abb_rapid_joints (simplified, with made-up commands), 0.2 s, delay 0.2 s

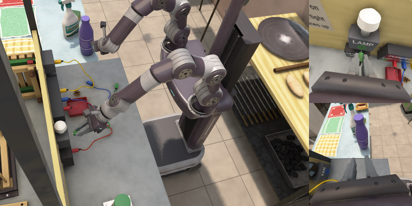R joints -14 12 30 98 124 -59 134, 445 -255 202, 13 -70 -70, -99 -16 -2, 27. L joints 1 13 39 83 83 1 96, 617 195 198, 71 0 -71, -1 -100 0, 13. Torso joints 673. Base. Camera 669 806 1324, -29 -49 -82, -94 31 14
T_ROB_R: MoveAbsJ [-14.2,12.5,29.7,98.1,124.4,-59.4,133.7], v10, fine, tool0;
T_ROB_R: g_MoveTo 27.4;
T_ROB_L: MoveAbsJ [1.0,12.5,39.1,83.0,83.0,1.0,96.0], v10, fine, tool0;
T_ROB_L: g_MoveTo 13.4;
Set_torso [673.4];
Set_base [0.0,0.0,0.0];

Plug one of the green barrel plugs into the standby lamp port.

T_ROB_L: MoveAbsJ [1.1,18.1,32.5,83.7,82.6,1.0,96.3], v150, fine, tool0;
T_ROB_L: g_MoveTo 0.4;
Set_base [-0.1,0.0,0.0];
